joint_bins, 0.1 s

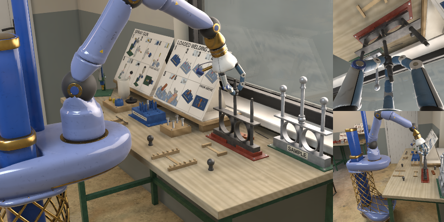R joints 34 27 32 99 -21 36 -27, 610 -81 224, 38 -2 -92, 77 57 30, 20, tips 0 -18 146, 15 9 146, -16 9 146. Torso joints 526. Base. Camera -398 -1481 710, 44 84 -31, 88 -47 -5

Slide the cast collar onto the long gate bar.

126 132 125 131 126 120 130 9 128 128 128 128 128 128 128 128 128 128 128 128 128
